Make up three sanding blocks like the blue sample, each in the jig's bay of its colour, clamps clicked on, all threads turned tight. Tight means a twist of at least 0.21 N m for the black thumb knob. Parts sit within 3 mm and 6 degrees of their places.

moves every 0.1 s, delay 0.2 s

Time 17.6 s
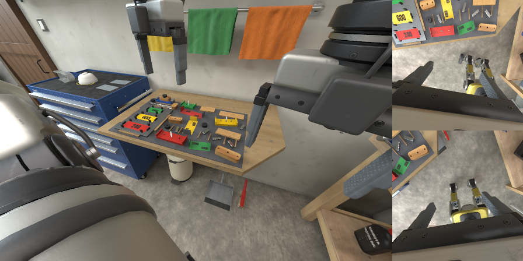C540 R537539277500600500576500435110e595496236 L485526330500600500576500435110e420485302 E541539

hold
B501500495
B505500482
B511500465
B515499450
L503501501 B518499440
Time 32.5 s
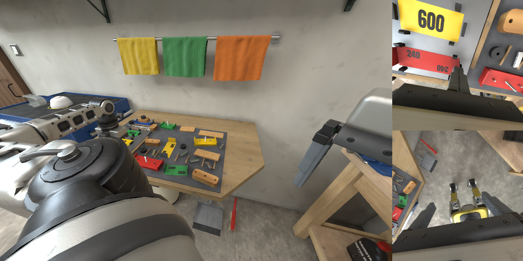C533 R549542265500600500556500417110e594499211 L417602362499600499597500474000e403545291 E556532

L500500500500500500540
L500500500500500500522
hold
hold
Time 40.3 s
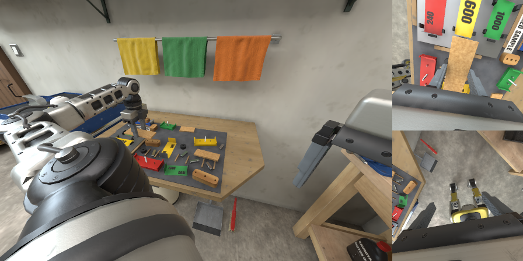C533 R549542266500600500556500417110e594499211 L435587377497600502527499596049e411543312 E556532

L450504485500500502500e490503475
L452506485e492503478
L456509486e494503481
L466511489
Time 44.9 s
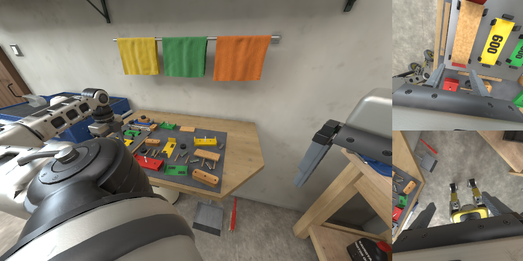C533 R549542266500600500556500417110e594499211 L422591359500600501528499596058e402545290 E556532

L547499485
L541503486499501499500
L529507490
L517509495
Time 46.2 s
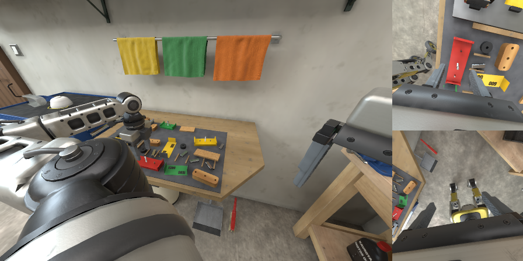C533 R549542265500600500556500417110e594499211 L450594350500600500529500596058e403543295 E556532

L499522501
L499523500
L499521500
L500516500
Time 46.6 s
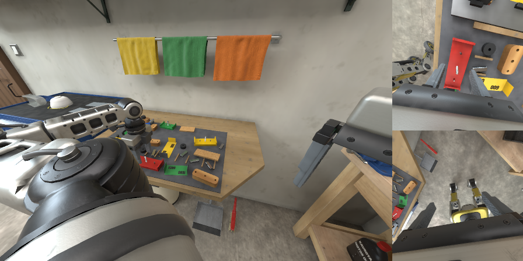C533 R549542265500600500556500417110e594499211 L450600350500600501529499596058e404545294 E556532

L500510500
L500506500
hold
hold
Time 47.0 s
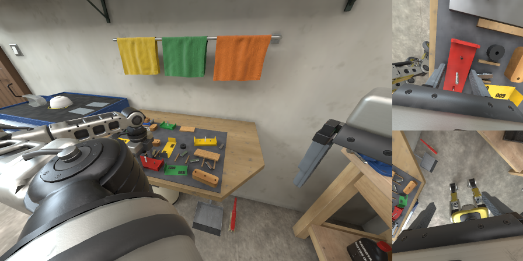C533 R549542265500600500556500417110e594499211 L449607350500600501529499596058e404545294 E556532

hold
L500500500500500500484
hold
hold
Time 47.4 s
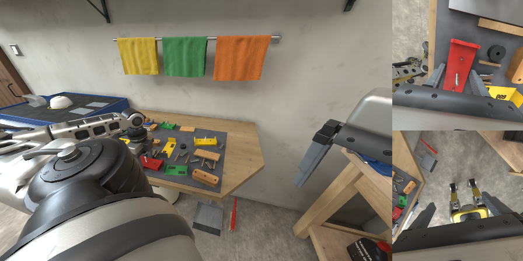C533 R549542265500600500556500417110e594499211 L449608350500600501529499596049e404545295 E556532

hold
L500495500500500500492
L500487500
L495479502e499499497
L486473504e498501493
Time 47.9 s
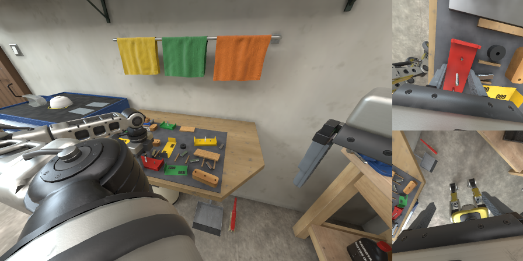C533 R549542265500600500556500417110e594499211 L449606350500600501529499596049e404545294 E556532

L473473508499499499500
L461478513
L453483515500499499500
L450486516500500498500
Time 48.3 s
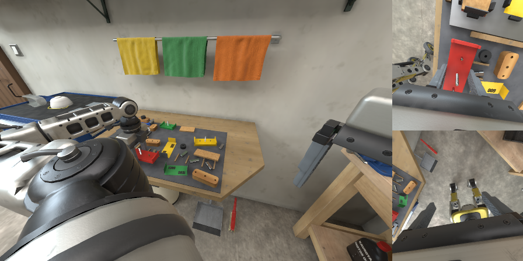C533 R549542266500600500556500417110e594499211 L443597352501600500529499596049e403545292 E556532

L449490516e500498501
L449494516499499499500e501499505
L452498516e502498509
L455502515500499499500
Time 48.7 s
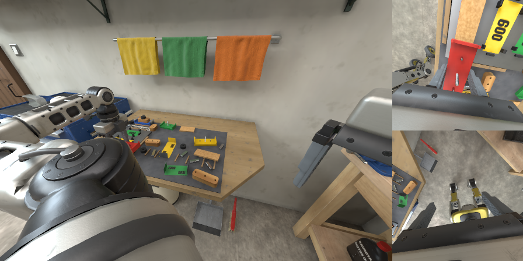C533 R549542265500600500556500417110e594499211 L422590359504600499528500596049e402542290 E556532

L464506512
L477509507
L488509504
L496507502
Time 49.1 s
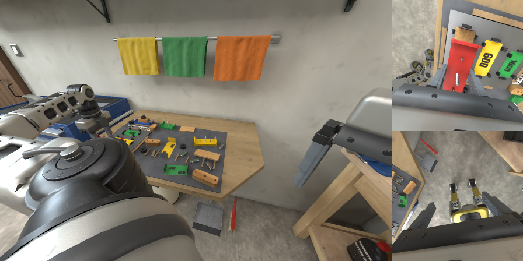C533 R549542265500600500556500417110e594499211 L402591365506600499527500596049e403542295 E556532

L500504501500500500500
hold
L500500500
L500500500
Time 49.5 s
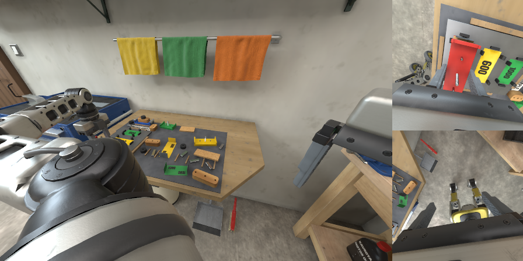C533 R549542265500600500556500417110e594499211 L400594366505600499527500596049e404543295 E556532

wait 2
L500503500
L500506499
L499507499
L499506500
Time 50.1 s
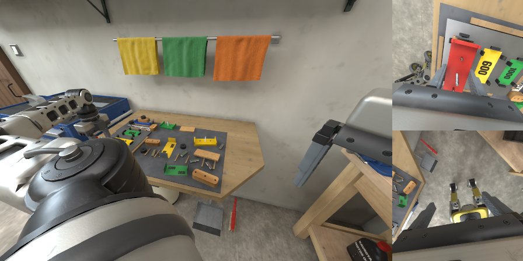C533 R549542265500600500556500417110e594499211 L400595366506600499527500596049e404543295 E556532

L498505501
L498503501
L499503500
L500505500500499502500
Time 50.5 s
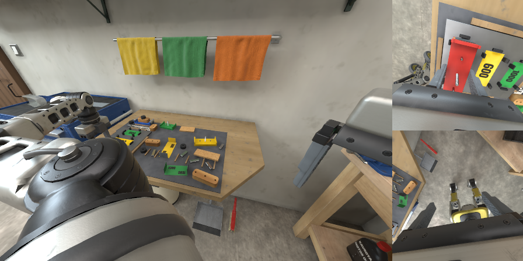C533 R549542265500600500556500417110e594499211 L399598366506600499527500596049e404544295 E556532

L500507500501499503500
L500507500501500503500
L500508499501500502500
L501508499500500502500
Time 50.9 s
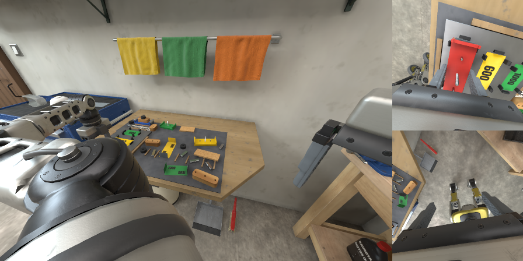C533 R549542266500600500556500417110e594499211 L399600367502600500526499596049e404544295 E556532

L500505500
L500501500
hold
hold
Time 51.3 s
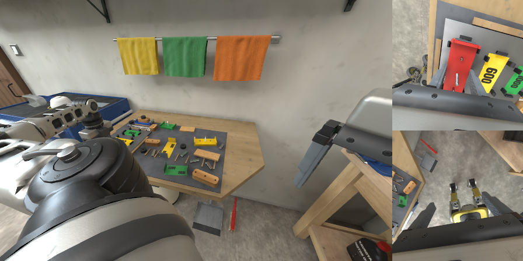C533 R549542265500600500556500417110e594499211 L399603366500600500526500596049e404545294 E556532

L500500500500500500510
L500500500500500500509
hold
hold
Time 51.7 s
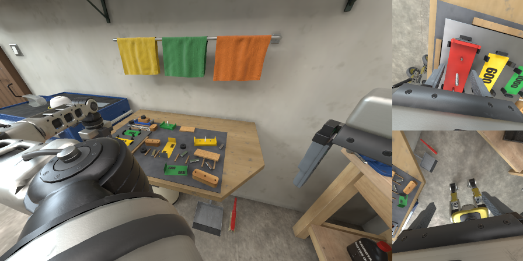C533 R549542265500600500556500417110e594499211 L399603366500600500526500596059e404545294 E556532

L500495500
L500485500
L500475500
L500468500
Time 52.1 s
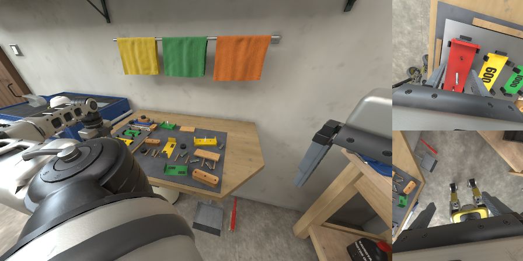C533 R549542265500600500556500417110e594499211 L399600366500600500526500596058e403544294 E556532

L507470501500503500500
L518479502500507500500
L531489502500512500500
L542494503500516500500e502501507
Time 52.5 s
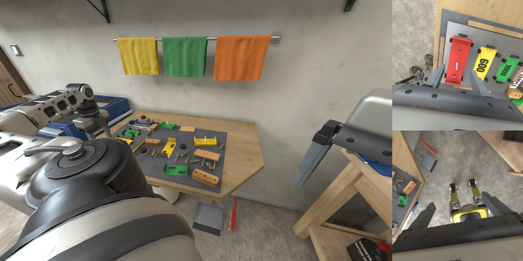C533 R549542266500600500556500417110e594499211 L403588367500600500531500595058e403539295 E556532

L548497504500519500500e503503509
L549498504499519499500e504502512
L549499503499519499500e506500517
L549500504500519500500e507500518
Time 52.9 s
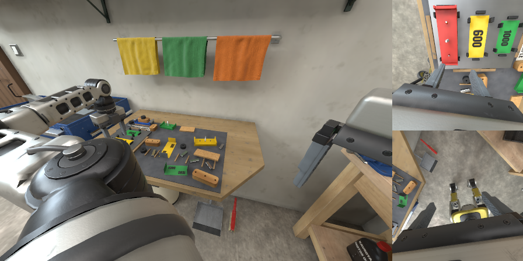C533 R549541265500600500556500417110e594499211 L422586368500600500555500584058e404539298 E556532

L549501504500519500500e509500521
L549501504500519500500
L549501504500519499500
L549502503500519499500
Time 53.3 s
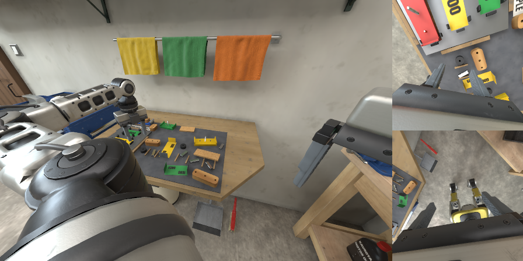C533 R549542266500600500556500417110e594499211 L444586370500600500577500564058e408539307 E556532

L549502503500519500500
L549503504500520500500
L549503504500519500500
L549503504500519500500
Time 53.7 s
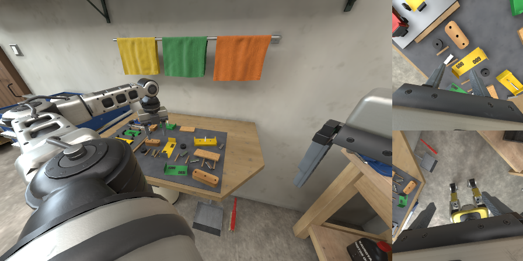C533 R549542265500600500556500417110e594499211 L465587371500600500592500539058e416538319 E556532

L549503504500519499500
L549503504500519499500
L548504504500519500500
L549504504500519500500
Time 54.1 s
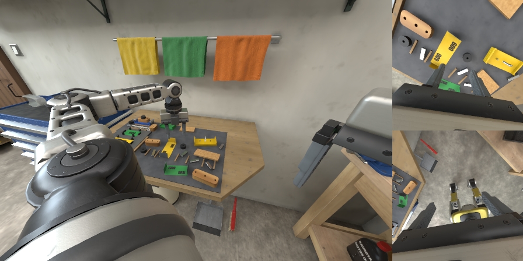C533 R549542265500600500556500417110e594499211 L487589373500600500599500511058e428536332 E556532

L549504504500519499500
L549505503500519499500
Re500500500 L549506503501519500500e540497518
L549507504501519500500
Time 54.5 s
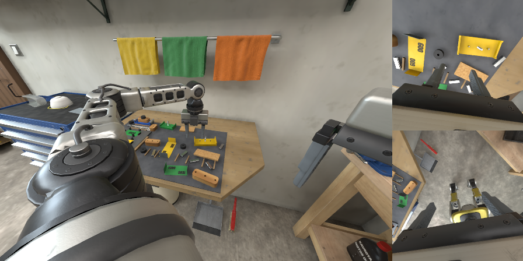C533 R549542265500600500556500417110e594499211 L505590374500600499599500486058e440536340 E556532

L548507505500519499500
L545509503500518500500
L537509503501514500500
L525510502501509499500
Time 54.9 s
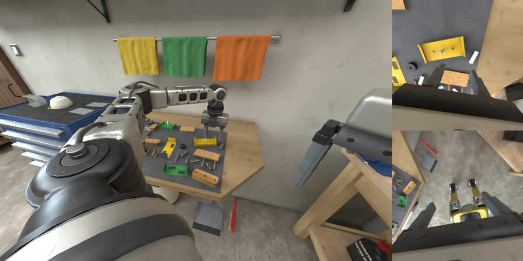C533 R549542265500600500556500417110e594499211 L527594376500600499591500458058e458535347 E556532

L513509501500505499500
L505506500
L501503500500501500500
hold
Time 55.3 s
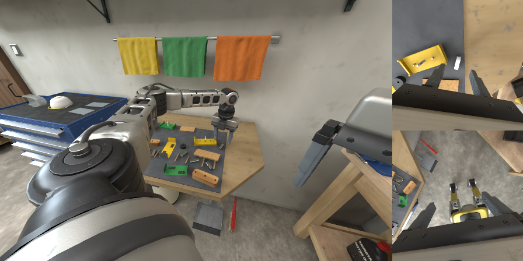C533 R549542265500600500556500417110e594499211 L536598376500600500585500447058e470537348 E556532

L499501501
hold
L500500500
hold
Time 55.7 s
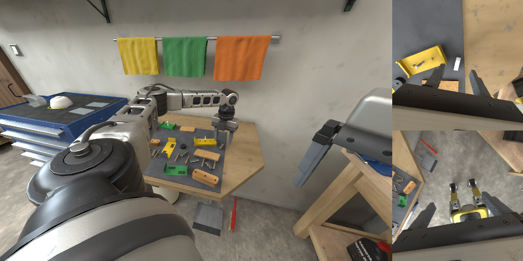C533 R549542265500600500556500417110e594499211 L536598376500600500584500446058e470537348 E556532

hold
L494493496500503500465
L488487491500507500500
L480486486500512500500
L476489482500516500500
L473493481500517500500
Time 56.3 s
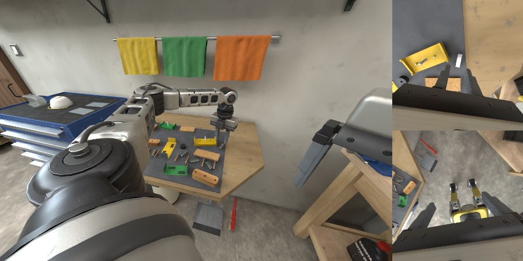C533 R549542265500600500556500417110e594499211 L533595374500600500580500440023e464536348 E556532

L473496480500517500500
L473498480499517500500
L473499480499518500500
L473501481500518501500
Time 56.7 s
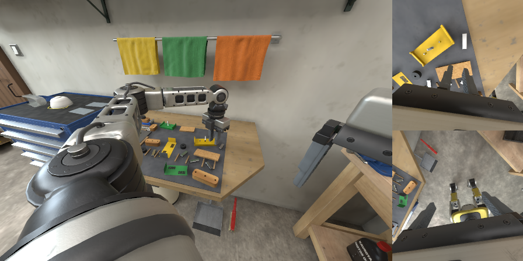C533 R549542265500600500556500417110e594499211 L523592366500600501565500424023e453536345 E556532

L473503481500517501500
L473506481499516500500
L475508482499516500500
L482511487500512500500
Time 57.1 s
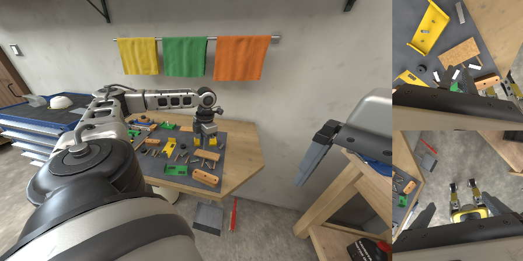C533 R549542265500600500556500417110e594499211 L511592358500600501542501409023e441536340 E556532

L490512492500506500500
L496509497
L499505499500501500500
L500503500
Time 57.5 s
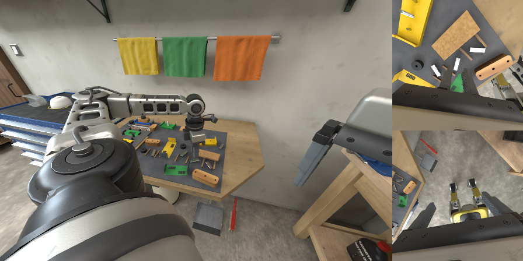C533 R549542265500600500556500417110e594499211 L503597352500600500525500403023e432536335 E556532

hold
hold
hold
hold
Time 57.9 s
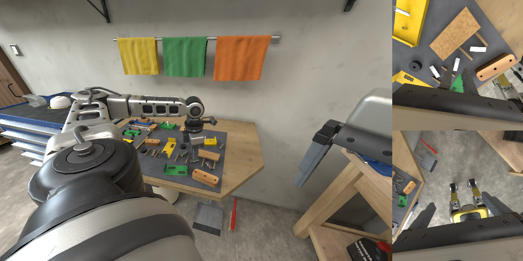C533 R549542265500600500556500417110e594499211 L502598352500600500525500403023e432536335 E556532

L500505501500500501500
L499511502
L499515502
L500515501
L500513500500501500500
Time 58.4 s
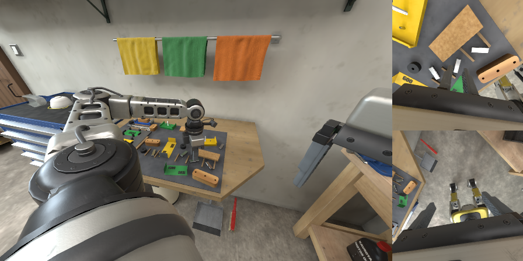C533 R549542265500600500556500417110e594499211 L502601352500600500525500403023e433536335 E556532

L500510500
L500507500
L500504500
hold
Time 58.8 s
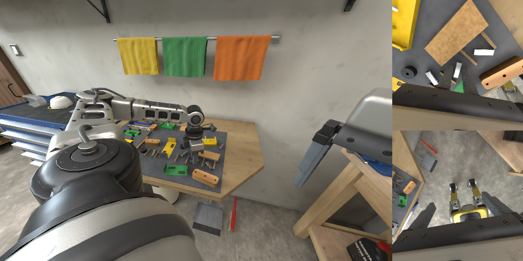C533 R549542265500600500556500417110e594499211 L502606352500600500524500403023e434537336 E556532

hold
L500500500
hold
L500500500500500500477
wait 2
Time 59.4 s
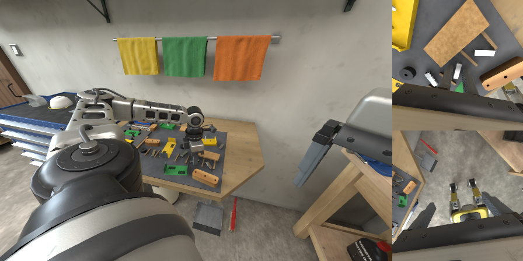C533 R549542265500600500556500417110e594499211 L502607352500600500524500403023e434537336 E556532

hold
L500498500
L500487500
L498476500500499500500
L490474501500496500500
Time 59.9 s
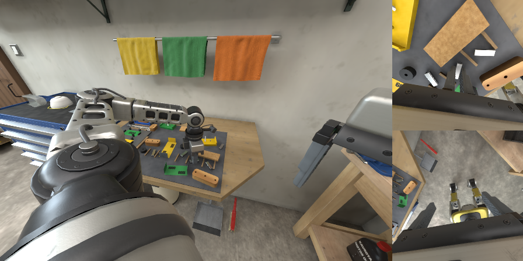C533 R549542265500600500556500417110e594499211 L502607352500600500524500403011e434537336 E556532

Re500500500 L478477502500492500500e481502486
L464481503499487500500e472504477
L454485504499484500500e468504470
L449488505500482500500
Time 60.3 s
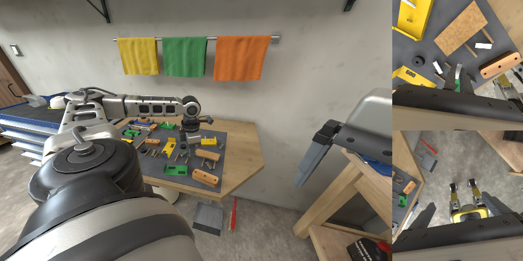C533 R549542265500600500556500417110e594499211 L497597353500600500530501405011e428536332 E556532

L449490506500482500500
L448493506500482501500
L448495506500482501500e479504466
L448496506500481500500
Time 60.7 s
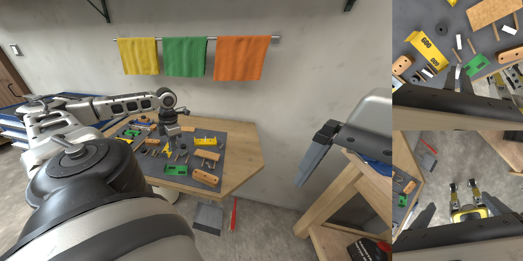C533 R549542266500600500556500417110e594499211 L474590355500600500556500417011e412538314 E556532

L448497505500481500500
L449498505500482501500
L449498506500482501500
L448500506500482500500e493503479
